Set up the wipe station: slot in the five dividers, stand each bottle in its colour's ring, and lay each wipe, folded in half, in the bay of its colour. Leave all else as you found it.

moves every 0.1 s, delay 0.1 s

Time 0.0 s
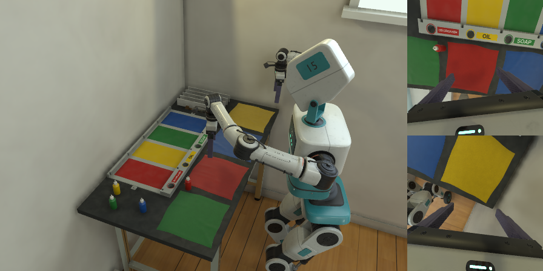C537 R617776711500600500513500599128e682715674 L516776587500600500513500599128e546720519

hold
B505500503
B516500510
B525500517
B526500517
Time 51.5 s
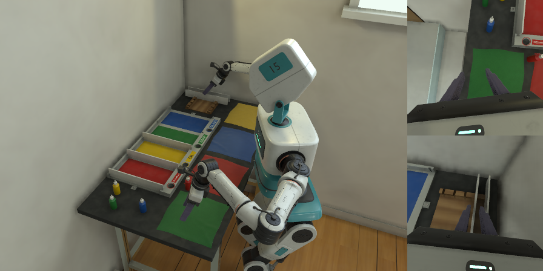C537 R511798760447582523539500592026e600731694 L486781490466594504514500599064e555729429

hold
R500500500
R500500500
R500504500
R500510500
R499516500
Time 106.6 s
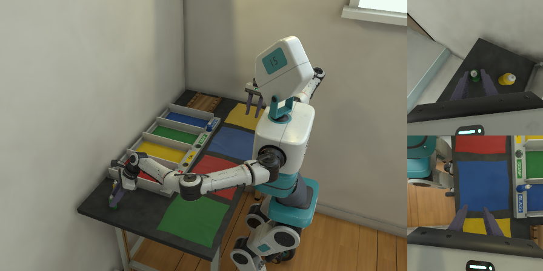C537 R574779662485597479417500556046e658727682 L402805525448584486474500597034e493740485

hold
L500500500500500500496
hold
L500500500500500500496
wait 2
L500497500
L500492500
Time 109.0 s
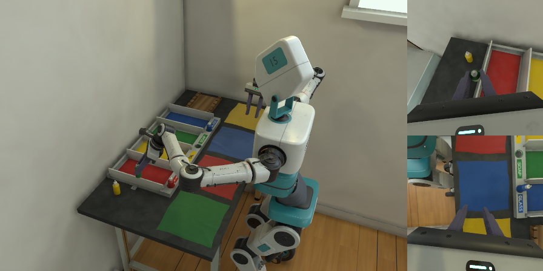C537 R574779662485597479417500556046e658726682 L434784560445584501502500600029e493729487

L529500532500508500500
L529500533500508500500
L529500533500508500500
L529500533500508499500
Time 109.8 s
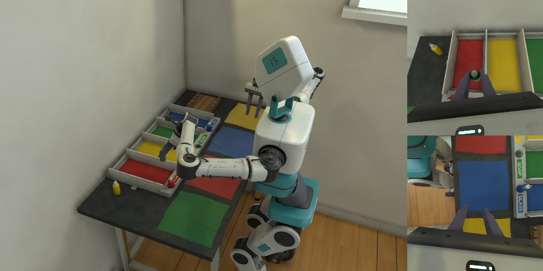C537 R574779662485597479417500556046e658726682 L458784587447584513525500597029e490728504

L529500533501508500500
L529500533501507500500
L529500532500507500500
L529500532500508500500
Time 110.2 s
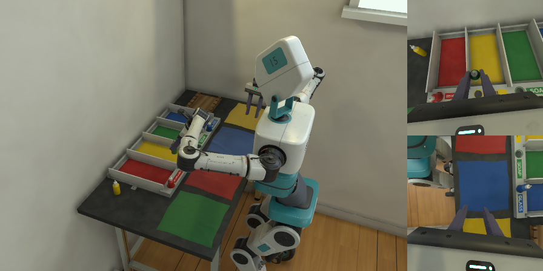C537 R574779662485597479417500556046e658726682 L473784603449584520537500593029e491727516

L529500533500508500500
L529500533500508500500
L529499533501508500500
L530500533501508499500
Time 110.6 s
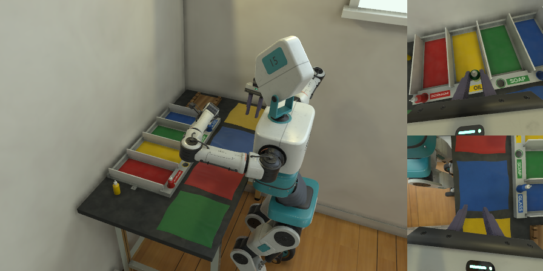C537 R574779663485597479417500556046e658726682 L486784618452584526548500587029e493727529

L529502532500508500500
L527506530500508500500
L519515520501506500500
L509523510
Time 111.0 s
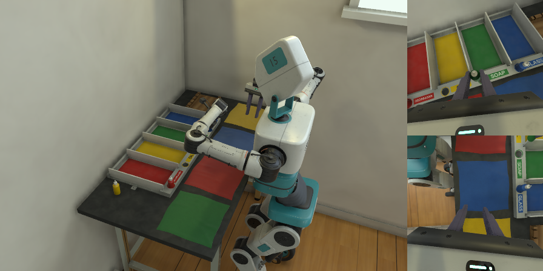C537 R575779663485597479417500556046e658726682 L497787630455584531557500582029e497728540

L503524503
L501519501
L500513500
L500508500
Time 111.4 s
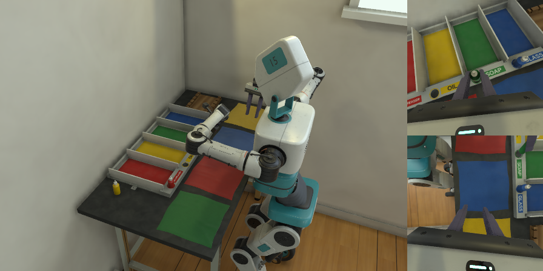C537 R574779662485597479417500556046e658726682 L498795631456584532558500582029e498733541

hold
hold
hold
L500501499
L500503498
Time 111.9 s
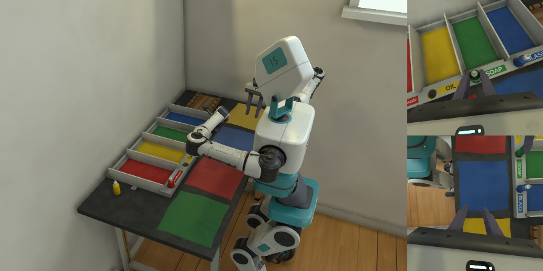C537 R574779662485597479417500556046e658726682 L498797631456584532558500582029e497733541

L501504499
L501504500
L500504500
L500504500
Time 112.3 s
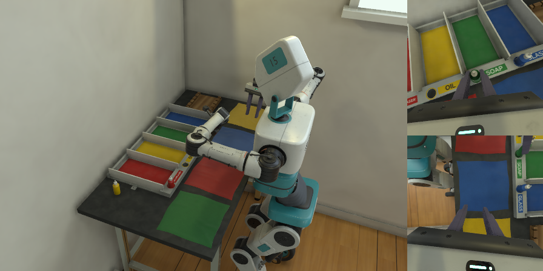C537 R574779662485597479417500556046e658726682 L498799631456584532558500581029e497734541

L500504500
L500505500
L500506500
L500505500
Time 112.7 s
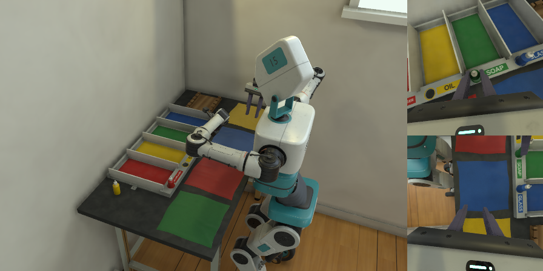C537 R574779662485597479417500556046e658726682 L498801630455584532558500582029e497735541

L500505500
L500506500
L500506500
L501505500
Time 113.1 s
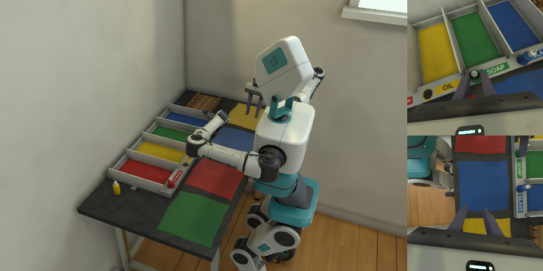C537 R574779662485597479417500556046e658726682 L498803631456584532558500582029e498737541

hold
hold
L500502499499500500514
hold
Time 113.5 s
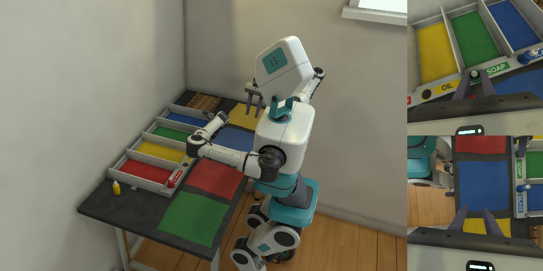C537 R574779662485597479417500556046e658726682 L498804631455584532558500582029e498737541

hold
hold
hold
hold
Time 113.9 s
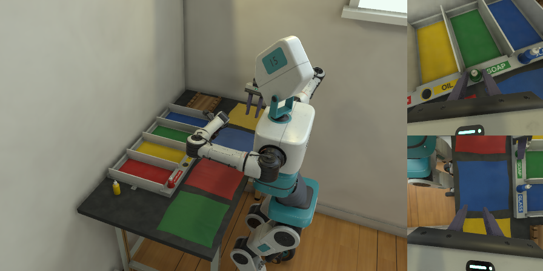C537 R574779662485597479417500556046e658726682 L498804630455584531558500582043e498737541

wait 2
L501495500
L502489499
L503480498
L503471498
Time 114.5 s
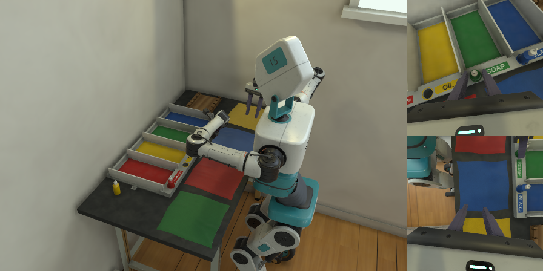C537 R574779662485597479417500556046e658726682 L499799630455584531558500582043e498734541

L503463497
L502461494500499500500
L491469485500496500500
L478481477500493500503
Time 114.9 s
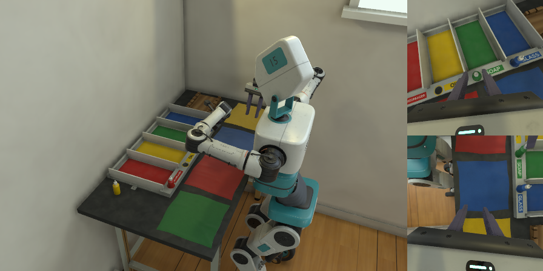C537 R575779663485597478417500556046e658726682 L498784626454584530556500583043e497726538

L471492472500491500500
L468498470500491500500
L467500470500491500500
L467501469500490500500
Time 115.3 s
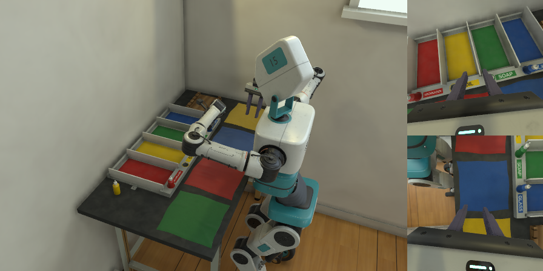C537 R574779662485597478417500556046e658726682 L485782614451584524544500590046e493725526

L467501469499490500500
L467501470499491500500
L467501470500491500503
L467501469500490500500
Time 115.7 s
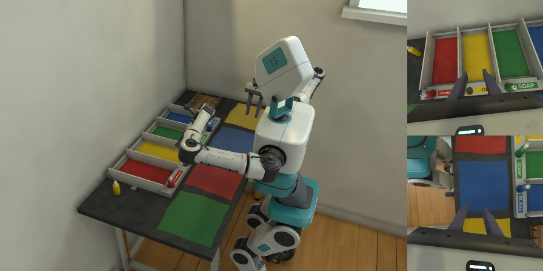C537 R574779662485597478417500556046e658726682 L472782602448584518532500595046e491725515

L467500469500490500500
L467500470500490500504
L467501470500491500500
L467501469499491500500
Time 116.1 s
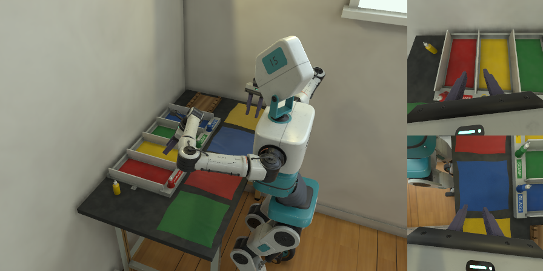C537 R574779662485597479417500556046e658726682 L457782588447584510518499598050e490726505

L468500469499490500500
L468500470500490501500
L468501470500491501503
L468501469500491500500
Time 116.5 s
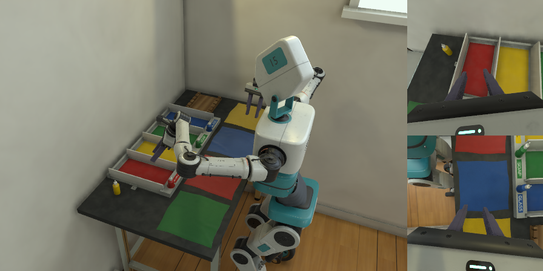C537 R574779662485597479417500556046e658726682 L440782573446584501502500600053e491727499

L468500469500490500500
L467501469500490501500
L467502471500491501500
L467504472500492500500
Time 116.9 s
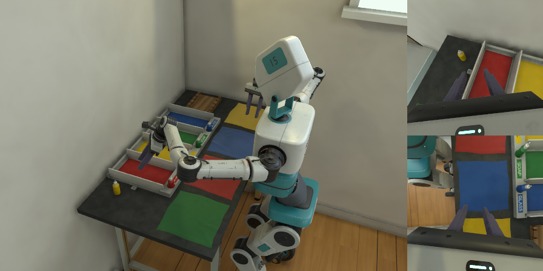C537 R574779662485597479417500556046e658726682 L425783560446584493487500599053e491728495

L466508475
L465513480
L467521484
L472527489500500501500
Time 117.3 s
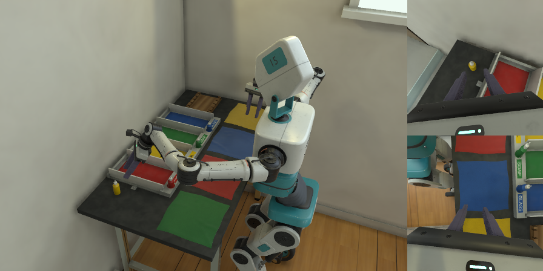C537 R574779662485597479417500556046e658726682 L412788551447584491483500599053e491732496

L479529493
L486528497
L491524499
L493518499
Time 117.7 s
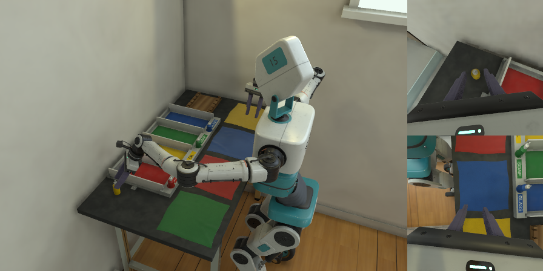C537 R574779662485597479417500556046e658726682 L403801548447584491483500599053e490738499

L495512500
L497508501
hold
hold
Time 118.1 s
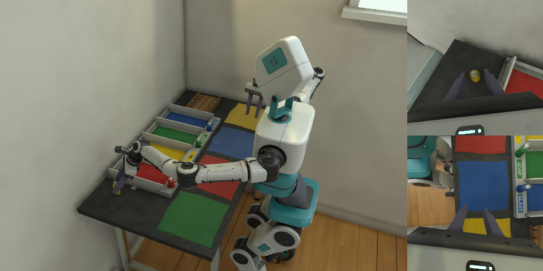C537 R574779662485597479417500556046e658726682 L402805548446584491483500599053e490740501

hold
L500500500500500500496
L500500500
hold
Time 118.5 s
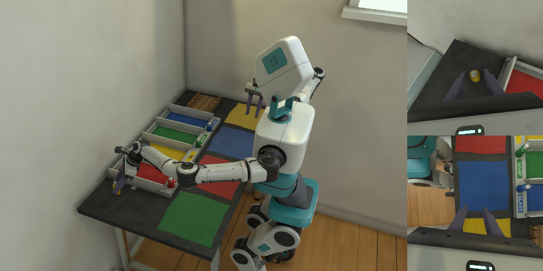C537 R574779662485597479417500556046e658726682 L402805548446584491483500599049e490740501

L500500500500500500496
hold
L500500500500500500496
hold
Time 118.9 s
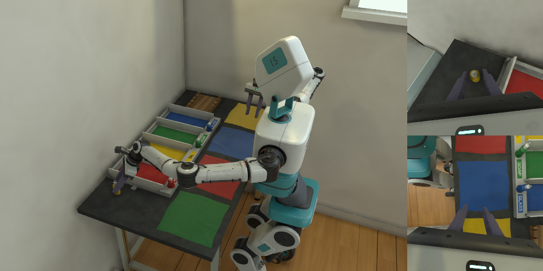C537 R574779662485597479417500556046e658726682 L402805548446584491483500599041e490740501

L500500500500500500496
hold
L500500500500500500496
hold
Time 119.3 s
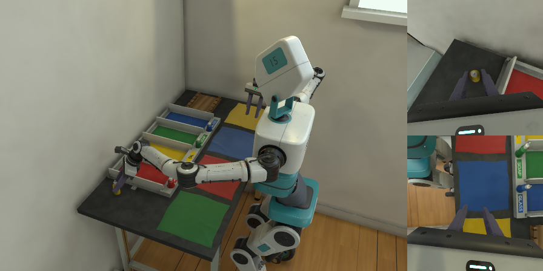C537 R574779662485597479417500556046e658726682 L402805548446584491483500599033e490740501

L500500500500500500496
hold
L500500500500500500496
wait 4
L500497500
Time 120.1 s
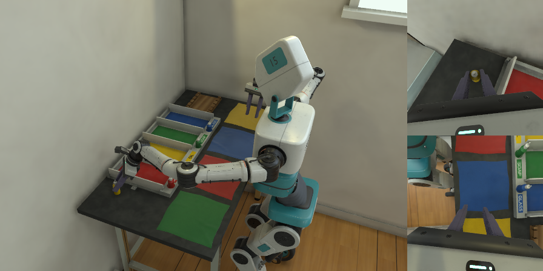C537 R574779662485597479417500556046e658726682 L402805548446584491483500599029e490739501

L500493500
L500486500
L500480500
L500472500
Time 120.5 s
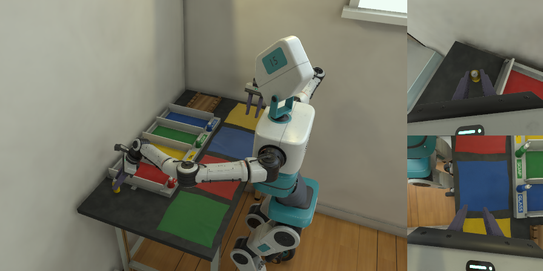C537 R574779662485597479417500556046e658726682 L402799548446584491483500599029e490737500

L501467501
L508467504
L516470509
L526482515
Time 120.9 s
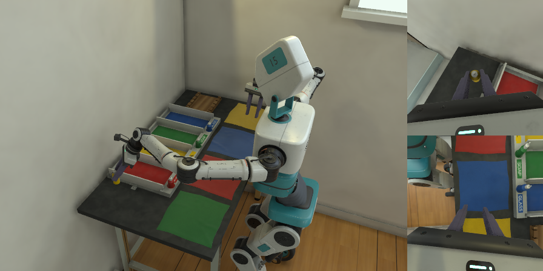C537 R574779662485597479417500556046e658726682 L407784551446584491483500599029e490730499

L534494519
L536500520
L537501520
L538501521
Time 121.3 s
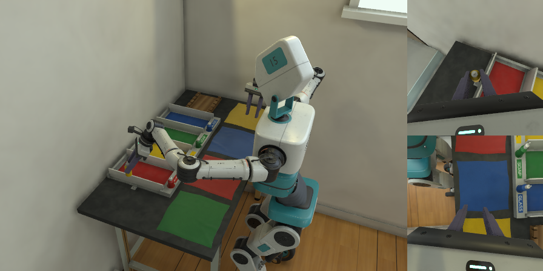C537 R574779662485597478417500556046e658726682 L421784558446584491483500599029e491729497

L538500521
L537500521
L537501521
L537501521
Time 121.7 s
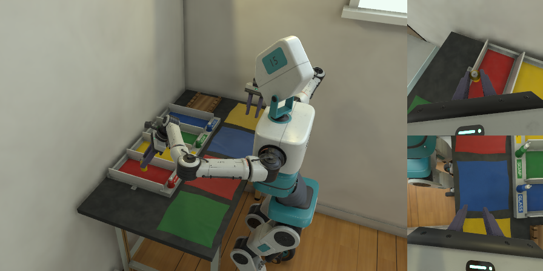C537 R574779662485597479417500556046e658726682 L440784569446584491483500599029e490728500

L537500521
L537500521
L537501521
L537501521
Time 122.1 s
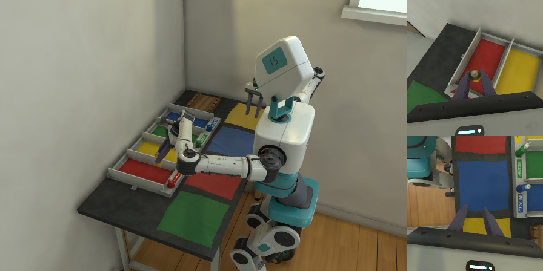C537 R574779662485597479417500556046e658726682 L454784577446584491483500599029e490727508

L537500520
L537500521e503491525
L537500521e505485526
L537502520e507483527
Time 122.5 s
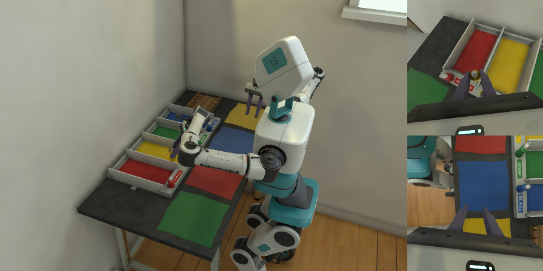C537 R574779662485597479417500556046e658727682 L473784587446584491483500599029e492723519

L535506519e507488526
L523515513e504500519
L511524506
L504524502
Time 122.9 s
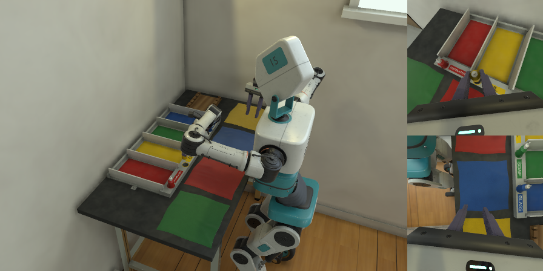C537 R574779662485597479417500556046e658727682 L482792591446584491483500599029e494723527

L501519501
L500513500
L500508500
L500503500
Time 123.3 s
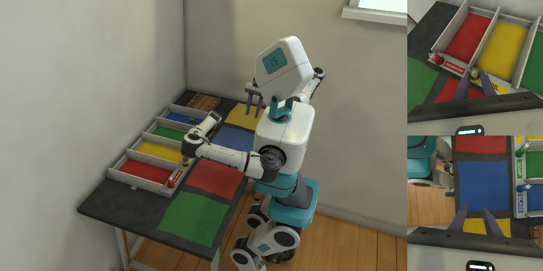C537 R574779662485597479417500556046e658727682 L482796592446584491483500599029e493726528

L500501500
hold
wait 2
L500501500
L500503500
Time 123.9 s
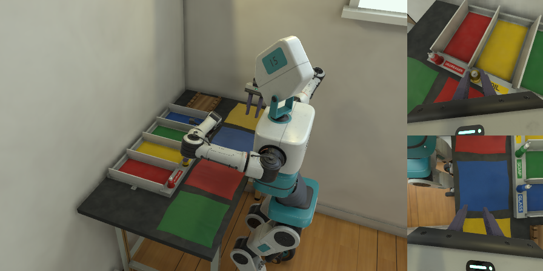C537 R574779662485597479417500556046e658727682 L482797592446584491483500599029e493726528

L500504500
L500504500
L500504500
L500504500
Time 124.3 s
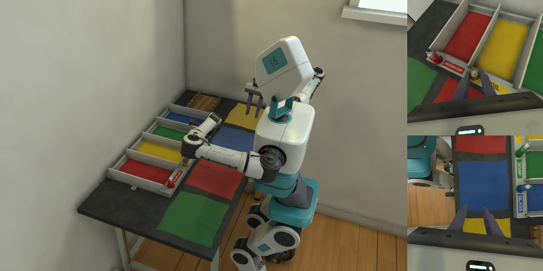C537 R574779662485597479417500556046e658727682 L482799591446584491483500599029e493727528

L500505500
L500506500
L500506500
L500505501
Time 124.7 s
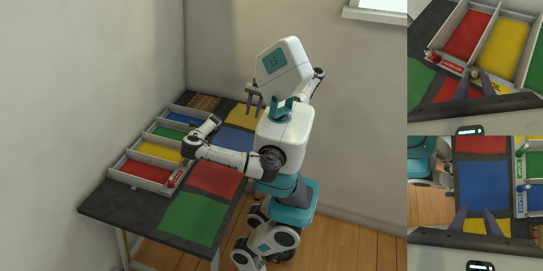C537 R574779662485597479417500556046e658727682 L482801591446584491483500599029e493728529

L500505501
L500505500
L501505500
L501504500
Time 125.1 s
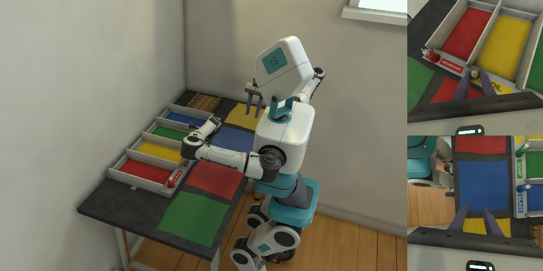C537 R574779662485597479417500556046e658727682 L482803591446584491483500599029e493730529

hold
hold
L500500500
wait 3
L500500500500500500514
hold
hold
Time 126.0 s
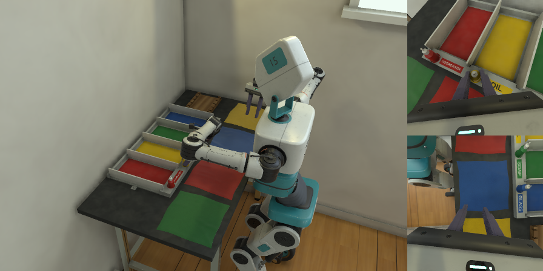C537 R574779662485597479417500556046e658727682 L482803591446584491483500599030e493730529

hold
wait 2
L500497500
L501494500
L502487501
